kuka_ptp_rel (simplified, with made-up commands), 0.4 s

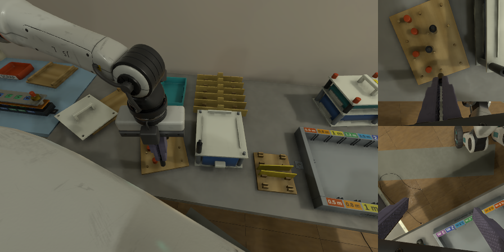R joints 139 88 -116 116 -78 109 -132, 329 -425 218, 0 0 -100, 30 95 0, 128. L joints 110 57 -116 139 -90 76 107, 302 211 80, 0 0 -100, 47 -88 0, 6. Torso joints 332. Base. Head 29 52. Camera 136 36 494, 54 30 -78, 48 -88 0

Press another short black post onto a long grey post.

R: PTP_REL {A1 -0.02, A2 -0.03, A3 -0.02, A4 -0.07, A5 -0.01, A6 -0.03, A7 -0.05}
L: PTP_REL {A1 10.16, A2 -6.92, A3 8.67, A4 -6.55, A5 17.92, A6 6.39, A7 -1.18}
L: GRIP(0.0)
